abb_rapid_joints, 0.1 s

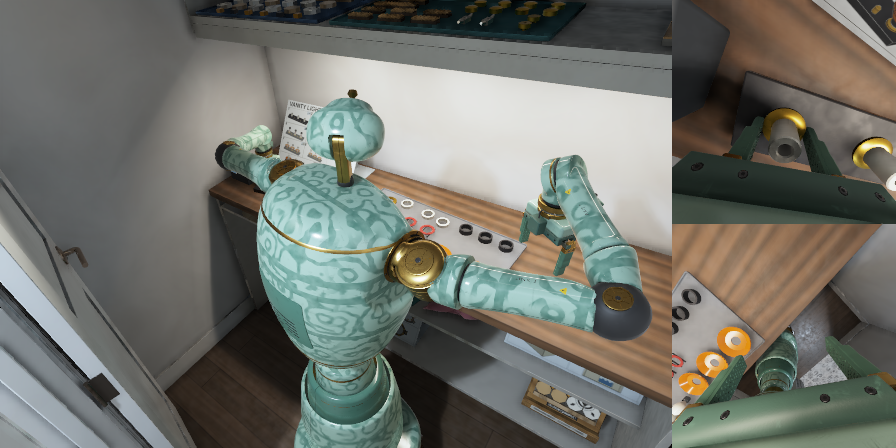R joints 127 74 -98 124 -118 129 -152, 370 -335 1087, -2 0 -100, -39 -92 1, 110. L joints 107 102 -115 66 122 -88 19, 250 736 876, 1 -2 -100, 48 -88 2, 56. Torso joints 299. Base. Camera -375 -602 1772, 44 64 -63, 77 -63 -10
T_ROB_R: MoveAbsJ [127.1,74.4,-97.7,123.9,-118.0,128.8,-152.3], vmax, fine, tool0;
T_ROB_R: g_MoveTo 110.0;
T_ROB_L: MoveAbsJ [107.0,101.6,-114.8,66.2,122.3,-88.3,18.7], vmax, fine, tool0;
T_ROB_L: g_MoveTo 56.1;
Set_torso [298.8];
Set_base [0.0,0.0,0.0];

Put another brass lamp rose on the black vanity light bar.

T_ROB_L: MoveAbsJ [107.0,101.8,-114.5,66.5,122.2,-88.5,18.9], vmax, fine, tool0;
T_ROB_L: g_MoveTo 67.1;
Set_base [0.1,0.1,0.0];
